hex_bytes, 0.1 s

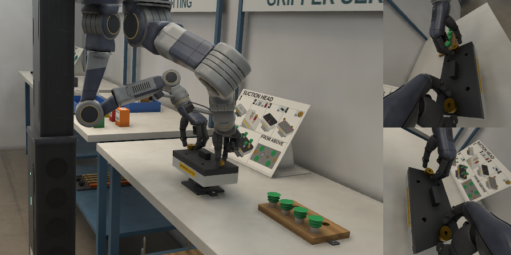R 109 391 1371, -1 100 0, 26 0 97, 37, tips 15 20 125, 24 72 125, 6 73 125, -10 40 65, -22 40 59. L 23 391 1548, 0 100 0, -82 0 57, 38, tips 15 -20 124, 24 -73 126, 6 -73 126, -10 -39 64, -21 -38 58. Base. Camera 514, 1 21 98, 100 -6 0

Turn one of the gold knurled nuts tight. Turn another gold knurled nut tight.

80F8008097F580875C9E780080080080080080080080080080080080080080080080580480A7FD80177099F8008008008008008008008008008007F380B800800800800800800
